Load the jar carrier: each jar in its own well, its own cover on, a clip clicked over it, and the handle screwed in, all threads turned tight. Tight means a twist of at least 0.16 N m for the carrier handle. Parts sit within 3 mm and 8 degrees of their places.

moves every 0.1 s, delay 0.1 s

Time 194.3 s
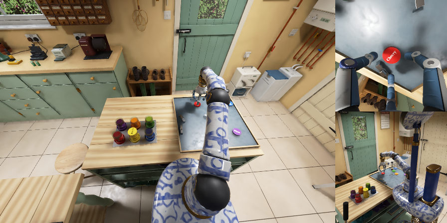C550 R566668422500600500402500479069t500458647i537521647m464521647e558590342 E496550

R500501500
R499507500
R499515500500500501500
R499520500
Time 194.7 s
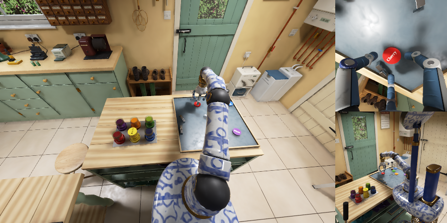C550 R566669422500600500402500479069t500458647i537521647m464521647e558590342 E496550

R500521500t500503500i497498500m502499500
R500518500t500509500i492496500m507496500
R500514500t500513500i489494500m510494500
R500507500t500511500i490494500m510494500
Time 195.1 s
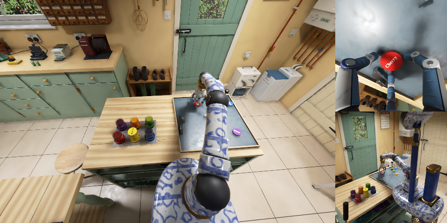C550 R566677422500600500402500479063t500461647i534520647m465520647e558594343 E496550

Rt500503499i495497499m504498499
Rt500506497i490494496m509495497
Rt500511495i485491493m514492494
Rt500511496i486492494
